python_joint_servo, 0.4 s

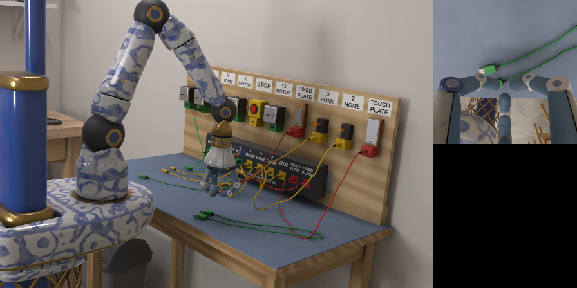R joints -1 17 -26 131 12 35 83, 365 -134 72, -1 -1 -100, -47 -88 1, 17, tips 0 -17 133, 15 8 133, -14 8 133. Torso joints 577. Base. Camera -689 -1252 582, 66 71 -23, 74 -67 7
arm.servo_j([-0.011, 0.294, -0.461, 2.285, 0.212, 0.607, 1.452])
arm.gripper.move(0.017)
arm.move_thumb(0.000, -0.017, 0.133)
arm.move_index(0.015, 0.008, 0.133)
arm.move_middle(-0.014, 0.008, 0.133)
torso.move(0.577)
base.move(0.000, 0.000, 0.000)

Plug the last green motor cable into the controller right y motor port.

arm.servo_j([-0.022, 0.392, -0.475, 2.286, 0.334, 0.535, 1.634])
arm.move_index(0.014, 0.008, 0.133)
